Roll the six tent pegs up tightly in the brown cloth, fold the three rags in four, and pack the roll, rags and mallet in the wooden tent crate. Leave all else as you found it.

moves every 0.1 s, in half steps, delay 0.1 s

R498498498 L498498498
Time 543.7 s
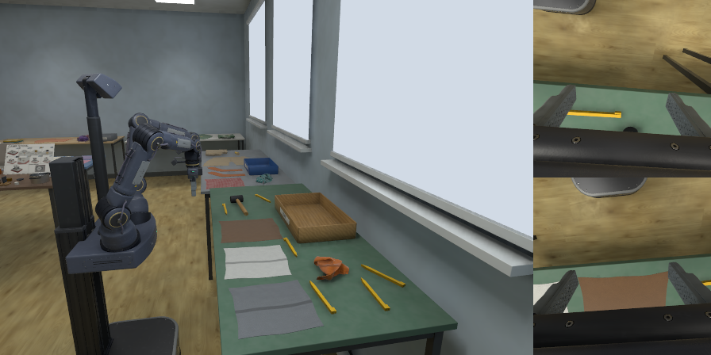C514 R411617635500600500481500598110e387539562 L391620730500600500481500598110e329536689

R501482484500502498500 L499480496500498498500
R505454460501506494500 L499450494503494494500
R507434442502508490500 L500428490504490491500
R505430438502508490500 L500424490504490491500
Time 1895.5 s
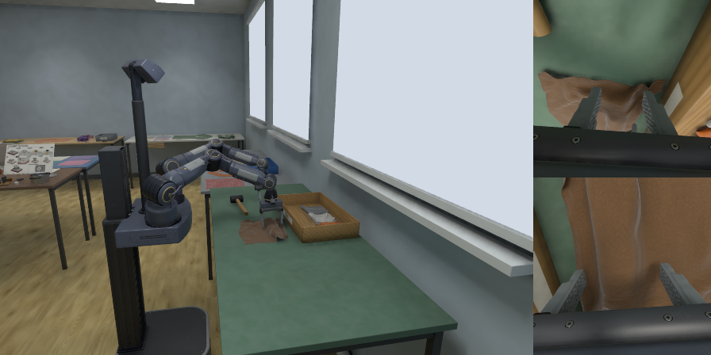C514 R508664645505600501402505479090e431579651 L500651691509590458598500521050e422577740

R498510498e502516502
R499510496
R498510498
R498510498
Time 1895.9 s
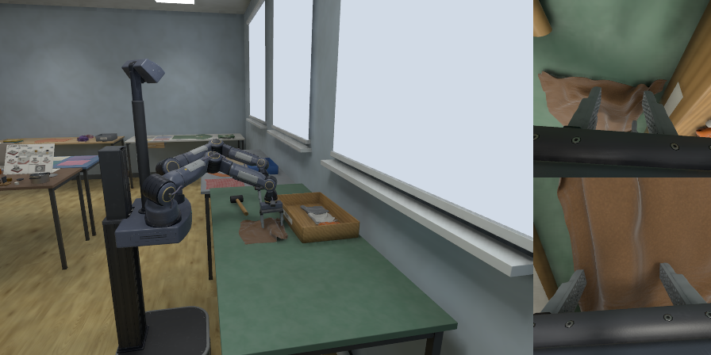C514 R508666644505600501402505480090e431582651 L500651691509590458598500521050e422577740

R498508498
R498506498
R498506498500500500497
R500506498
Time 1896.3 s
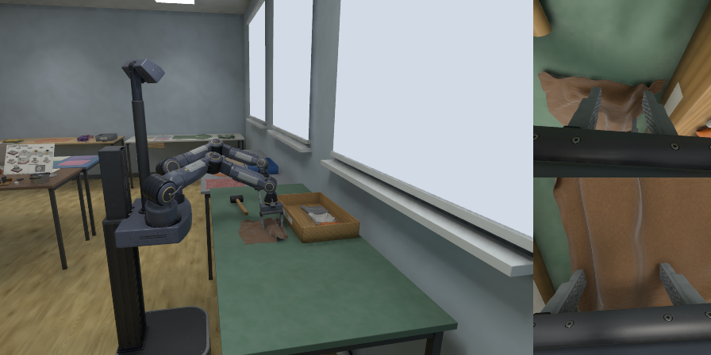C514 R508668645505600501402505480090e432583651 L500651691509590458598500521050e422577740

R500506498
hold
hold
hold
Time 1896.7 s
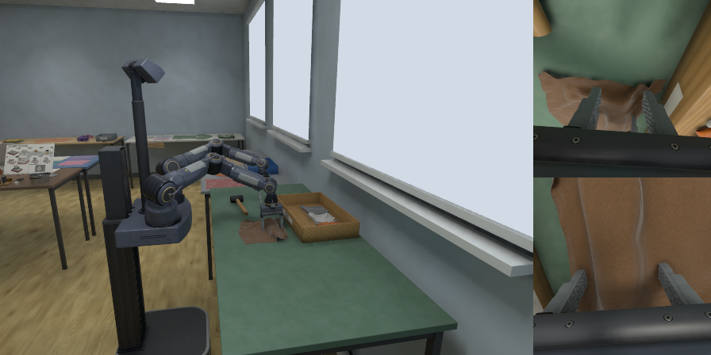C514 R508669645505600501402505480087e432583651 L500651691509590458598500521050e422577740

hold
hold
R500498498500500500496
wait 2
R500500498
R500500498500498502500
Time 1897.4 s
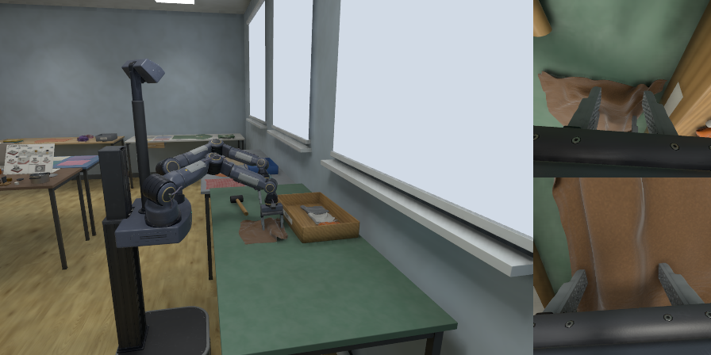C514 R509669645505600501402505480087e432584651 L500651691509590458598500521050e422577740

R500498498500498502496
hold
R500498500500500502496
hold
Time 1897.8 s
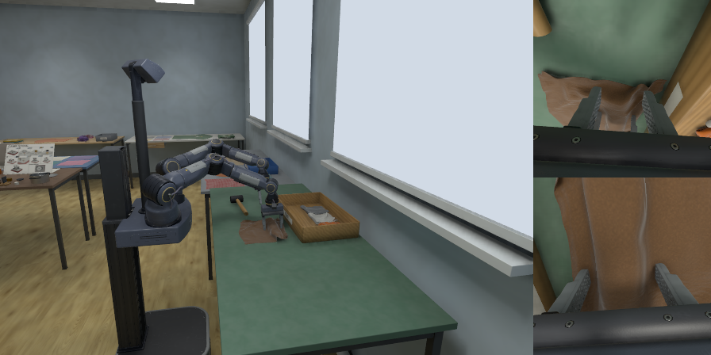C514 R509669645504600501402504479079e433584650 L500651691509590458598500521050e422577740

R500500498500502502496
hold
R500500498500500502496
hold
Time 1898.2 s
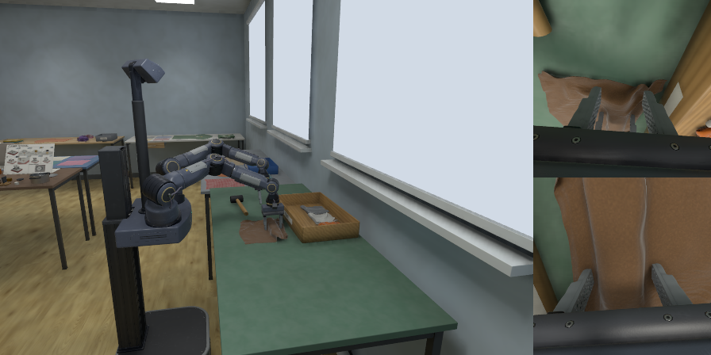C514 R509670645502600500402502480071e434584650 L500651691509590458598500521050e422577740

R498498498500500502496
R498498498
R498500498500500500496
R498500498
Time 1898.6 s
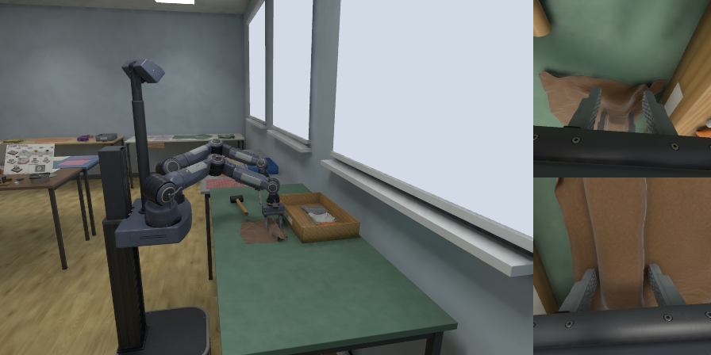C514 R509670645501600500402501480063e435585649 L500651691509590458598500521050e422577740

R498498498502500502497
hold
R500500498500500500500
hold
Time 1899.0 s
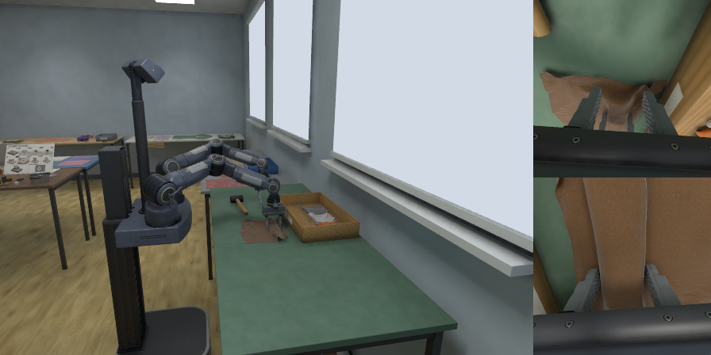C514 R509670645500600500402500480056e435585649 L500651691509590458598500521050e422577740

hold
hold
R504496501501500492517
R508494501503500484531
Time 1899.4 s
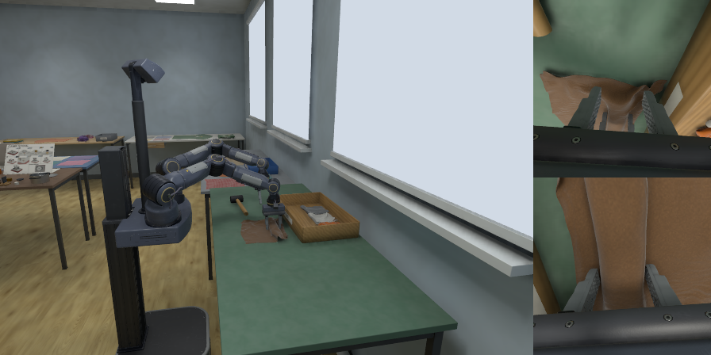C514 R510670645500600500402500480056e435585649 L500651691509590458598500521050e422577740

R510492502503500482500
R510492500503500484500
R508494499504500489500
hold
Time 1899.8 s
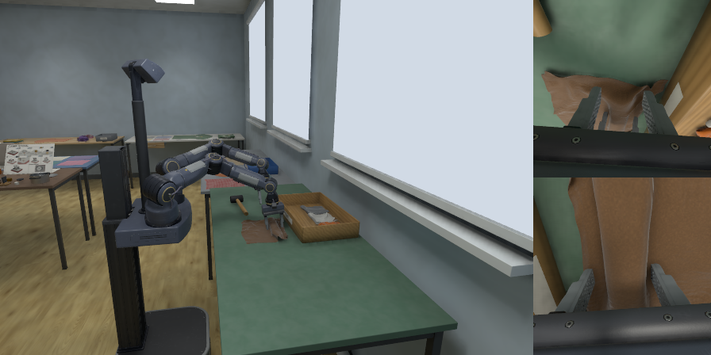C514 R512669646511599502403511480075e432583651 L500651691509590458598500521050e422577740

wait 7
R498500498
hold
R498502498
hold
